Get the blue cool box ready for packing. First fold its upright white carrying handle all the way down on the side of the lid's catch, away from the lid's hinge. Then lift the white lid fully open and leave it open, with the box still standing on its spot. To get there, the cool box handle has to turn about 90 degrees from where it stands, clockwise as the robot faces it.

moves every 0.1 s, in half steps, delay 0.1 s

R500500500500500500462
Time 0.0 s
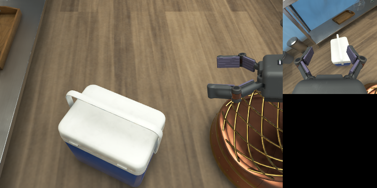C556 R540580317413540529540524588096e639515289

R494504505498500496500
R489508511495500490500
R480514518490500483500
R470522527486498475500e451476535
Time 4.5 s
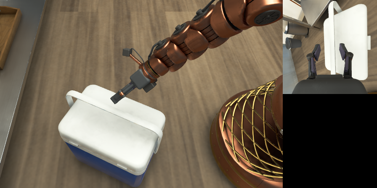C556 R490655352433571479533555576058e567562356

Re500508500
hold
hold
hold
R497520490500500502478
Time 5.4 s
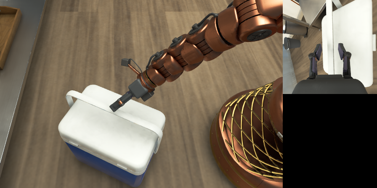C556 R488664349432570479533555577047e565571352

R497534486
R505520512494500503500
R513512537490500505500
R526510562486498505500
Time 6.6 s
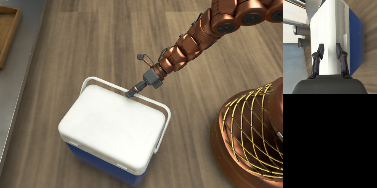C556 R500685376426555461525576560036e564594388

R518580541477500510500
R515580529479498508500
R510580519481498508500
R505578512481498508500
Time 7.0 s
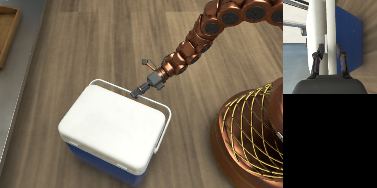C556 R504701386423543453520586547036e568617411

R503574506483500508500
R502566504484500505500
R500550500488500505500
R502534498494500503500e501546512
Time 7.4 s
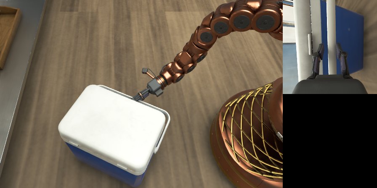C556 R504717387422532447514593535036e574640424

R500514498
hold
hold
hold
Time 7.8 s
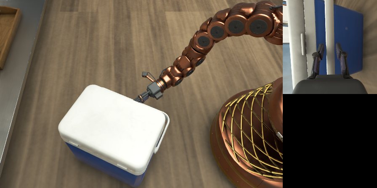C556 R505721387421530446513594532036e574646425

R500500500
R503498508498500500495
R508492523496502500500
R515482537492504503500
R516468541487504507500
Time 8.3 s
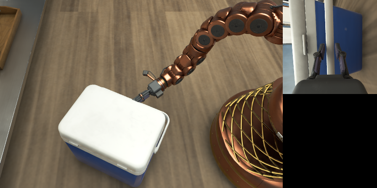C556 R505720389421529446513594531031e575646427

R511452531481504512500
R499434510477506512500
R486430483475508512500
R474444454475508512500
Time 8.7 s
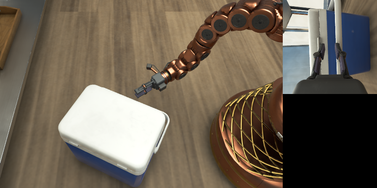C556 R507709395417515447508598517031e579643432

R470466440479506512500
R470482440487504507500
R476490452492502505500
R485492465
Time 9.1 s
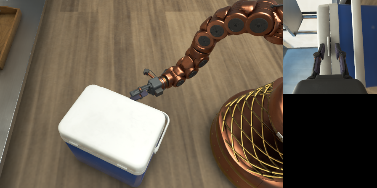C556 R501702383414504449502600504031e574643423

R492490481
R497482492
R498474498
R500470498
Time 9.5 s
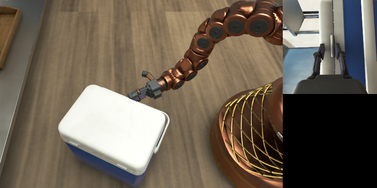C556 R500699380414503449501600503031e571642419

R500466496
R497468492
R495476492
hold
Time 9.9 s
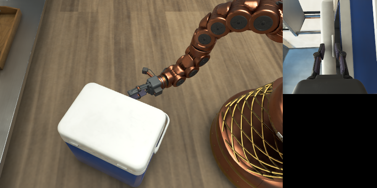C556 R500693380414503449502600503031e570635417

hold
hold
R497482492506500499500
R495462488512500495500
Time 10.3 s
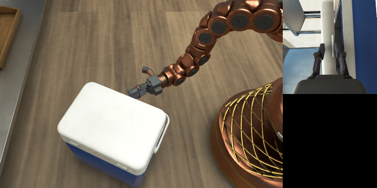C556 R500692379414504449502600504031e569633417

R490440483517500492500
R488426475521500492500
R483414463521500492500
R478408454517502492500
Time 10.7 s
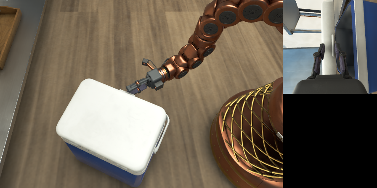C556 R499679376414516451508598518031e567614408

R471406442516502495500
R470412434514502497500
R465418423510502497500e503408442
R467424421508504497500
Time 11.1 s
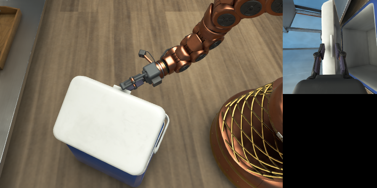C556 R494662367414524455512595528031e566590389

R464428413508504497500
R463438407510502497500
R461448407512502497500
R461456405514504495500
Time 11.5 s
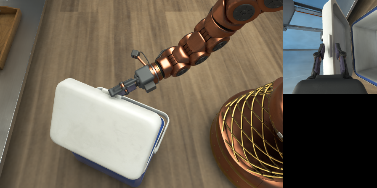C556 R486646347414529459515593535031e566575374

R461466405517504492500
R459470403523504492500
R457476403529502491500
R461484407533502487500
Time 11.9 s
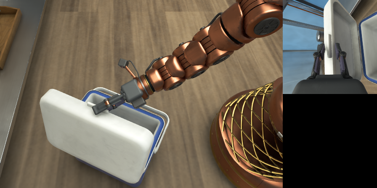C556 R477639327415539466520586548031e566566352

R464490415535502487500
R469500421535504487500
R471504428531502487500
R476510440527502489500
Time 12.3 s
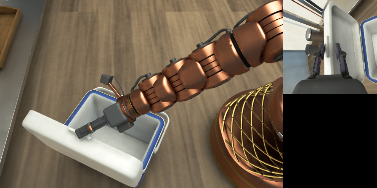C556 R470637310419554478528569566031e566563331

R482510457521502492500
R489510471514500495500
R495506486508500497500
R497502494
